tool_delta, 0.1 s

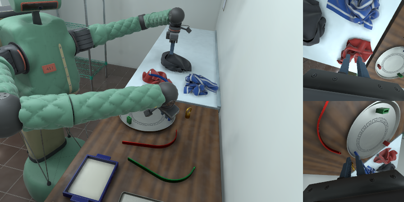R 111 596 783, 11 85 52, -73 -29 62, 14. L 163 486 1270, 0 100 0, -9 0 -100, 22. Base. Camera 716, 5 56 83, 100 -8 0

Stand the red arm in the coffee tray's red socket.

R512499491502513512500 L500499501500500518500 B500500500
